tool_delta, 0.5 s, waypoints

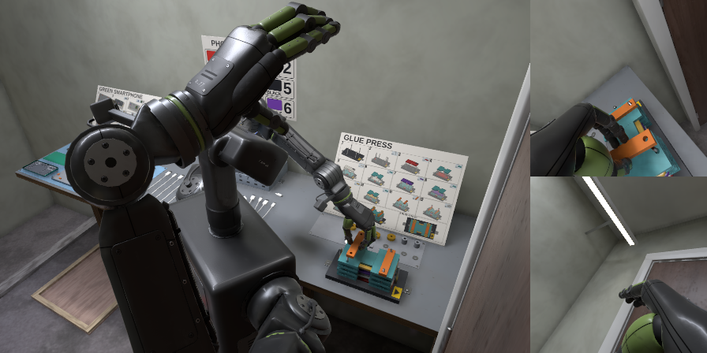R 28 150 421, 72 39 58, 33 -92 22, 96, tips 15 -12 123, 21 106 124, 4 106 125, -13 107 122, -28 104 102. L 231 792 823, 0 100 0, -88 0 47, 18, tips 15 -29 125, 24 -61 126, 6 -62 125, -10 -42 56, -22 -42 51. Base. Camera 920, -2 55 83, 100 4 0

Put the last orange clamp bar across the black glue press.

R501500500t500500500 L499511506503503496485t501488497i499506499m500505498r500501501l500500500 B500500500
